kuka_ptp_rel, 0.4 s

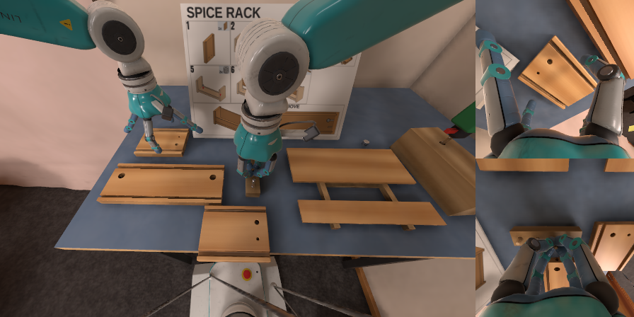R joints 73 25 -99 99 71 -65 -34, 342 -59 42, -1 0 -100, -63 78 1, 3, tips 0 -5 123, 7 0 123, 0 10 123, -8 0 123. L joints 67 34 -88 78 -103 66 -124, 478 157 42, 0 0 -100, -100 10 0, 100, tips 0 56 123, 94 0 110, 0 -58 124, -94 0 111. Torso joints 543. Base. Head -5 52. Camera 151 -7 330, 61 -5 -79, -9 -100 0

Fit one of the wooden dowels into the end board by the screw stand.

R: PTP_REL {A1 5.28, A2 3.01, A3 3.52, A4 11.38, A5 3.02, A6 -6.17, A7 7.51}
R: GRIP(0.0)
L: PTP_REL {A1 1.49, A2 15.63, A3 1.67, A4 16.51, A5 2.16, A6 2.13, A7 0.43}
L: GRIP(76.3)
L: SET_thumb({thumb_x 0.0, thumb_y -2.6, thumb_z 0.0})
L: SET_middle({middle_x 0.0, middle_y 11.2, middle_z 0.0})
